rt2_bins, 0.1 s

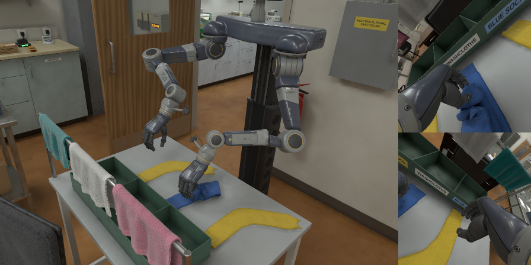R 518 -81 154, 0 0 -100, 100 2 0, 33, tips 15 23 124, 21 70 125, 4 71 125, -13 71 122, -28 73 109. L 515 126 40, -2 0 -100, -100 6 2, 20, tips 15 -29 124, 21 -64 126, 4 -65 126, -12 -65 121, -28 -67 109. Base. Camera 1133 829 794, -61 -65 -46, -74 67 4

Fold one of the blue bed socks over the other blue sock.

0 128 128 128 128 128 128 168 128 128 128 128 128 128 128 128 128 128 128 128 128 128 128 128 128 127 128 128 128 202 128 128 128 128 128 128 128 128 128 128 128 128 128 128 128 128 128 128
